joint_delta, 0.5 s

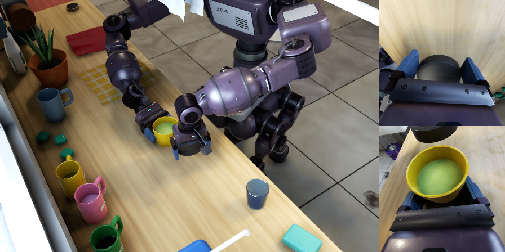R joints 89 41 -78 79 -38 23 -70, 738 72 22, 15 91 -40, 99 -16 0, 82. L joints 108 57 -93 74 -78 76 94, 781 233 73, 0 0 -100, 83 -56 0, 91. Torso joints 160. Camera 1387 756 966, -54 -47 -70, -62 79 -5

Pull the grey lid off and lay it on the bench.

R498499500497500502498492 L455478492480480455493492
